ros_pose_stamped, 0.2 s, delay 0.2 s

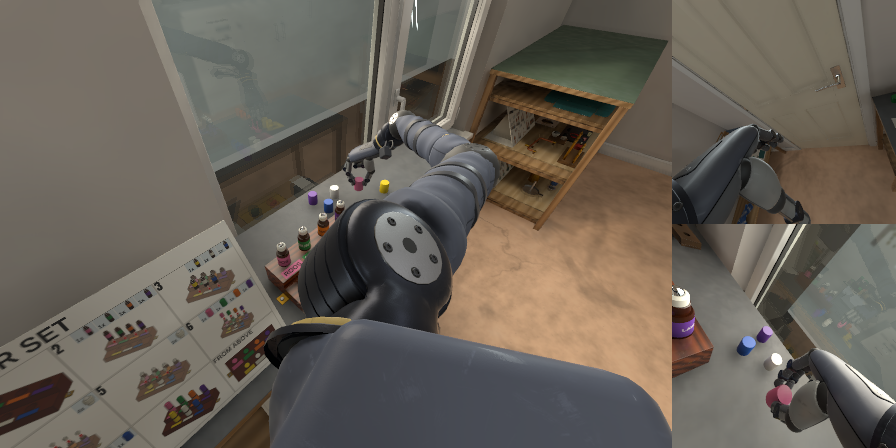R 161 -799 68, 0 0 -100, 99 -13 0, 20, tips 15 28 124, 25 61 125, 5 65 125, -10 40 59, -21 40 54. L 440 319 475, 0 0 -100, -100 0 0, 96, tips 15 12 123, 21 -106 124, 4 -106 125, -13 -107 122, -28 -104 102. Base. Head -77 46. Camera 68 -79 625, 16 -68 -72, -97 -22 0
right_pose: {position: {x: 0.1610, y: -0.7988, z: 0.0684}, orientation: {x: -0.752, y: -0.660, z: 0.002, w: 0.001}}
right_gripper: {position: 0.0196}
right_thumb: {thumb_x: 0.0149, thumb_y: 0.0281, thumb_z: 0.1241}
right_index: {index_x: 0.0247, index_y: 0.0605, index_z: 0.1254}
right_middle: {middle_x: 0.0053, middle_y: 0.0649, middle_z: 0.1249}
right_ring: {ring_x: -0.0096, ring_y: 0.0402, ring_z: 0.0591}
right_little: {little_x: -0.0210, little_y: 0.0397, little_z: 0.0537}
left_pose: {position: {x: 0.4403, y: 0.3192, z: 0.4754}, orientation: {x: 0.707, y: -0.707, z: 0.000, w: 0.000}}
left_gripper: {position: 0.0960}
left_thumb: {thumb_x: 0.0151, thumb_y: 0.0120, thumb_z: 0.1231}
left_index: {index_x: 0.0211, index_y: -0.1057, index_z: 0.1242}
left_middle: {middle_x: 0.0040, middle_y: -0.1062, middle_z: 0.1253}
left_ring: {ring_x: -0.0125, ring_y: -0.1069, ring_z: 0.1215}
left_little: {little_x: -0.0281, little_y: -0.1044, little_z: 0.1022}
base: {forward: 0.0000, left: 0.0000, turn_left: 0.000}
head: {pan: -1.345, tilt: 0.804}

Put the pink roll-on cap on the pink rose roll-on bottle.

right_pose: {position: {x: 0.1783, y: -0.7501, z: 0.1467}, orientation: {x: -0.670, y: -0.743, z: -0.001, w: 0.002}}
right_gripper: {position: 0.0049}
right_thumb: {thumb_x: 0.0179, thumb_y: 0.0550, thumb_z: 0.1144}
right_index: {index_x: 0.0217, index_y: 0.0472, index_z: 0.1206}
right_middle: {middle_x: 0.0055, middle_y: 0.0528, middle_z: 0.1202}
right_ring: {ring_x: -0.0105, ring_y: 0.0419, ring_z: 0.0565}
right_little: {little_x: -0.0210, little_y: 0.0405, little_z: 0.0524}
left_pose: {position: {x: 0.4404, y: 0.3201, z: 0.4752}, orientation: {x: 0.707, y: -0.707, z: 0.000, w: 0.000}}
head: {pan: -1.344, tilt: 0.804}
